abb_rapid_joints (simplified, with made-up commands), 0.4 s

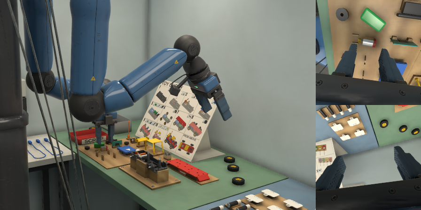R joints 11 -11 134 1 -93 -3, 439 -282 294, 50 -7 -86, 14 99 0, 94. L joints 18 -8 92 0 -84 -111, 366 307 51, 0 0 -100, 100 -6 0, 44. Torso joints 831. Base. Camera -414 -1189 595, 56 80 -23, 82 -57 2
T_ROB_R: MoveAbsJ [11.3,-11.2,134.0,1.4,-92.6,-2.9], v10, fine, tool0;
T_ROB_R: g_MoveTo 94.0;
T_ROB_L: MoveAbsJ [17.7,-7.7,91.6,0.0,-83.9,-111.3], v10, fine, tool0;
T_ROB_L: g_MoveTo 43.8;
Set_torso [830.6];
Set_base [0.0,0.0,0.0];

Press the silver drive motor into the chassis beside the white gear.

T_ROB_R: MoveAbsJ [11.3,-11.2,134.0,1.5,-92.6,-2.9], v10, fine, tool0;
T_ROB_L: MoveAbsJ [17.7,-7.1,87.7,0.0,-80.7,-111.8], v50, fine, tool0;
Set_base [-0.2,0.1,0.0];
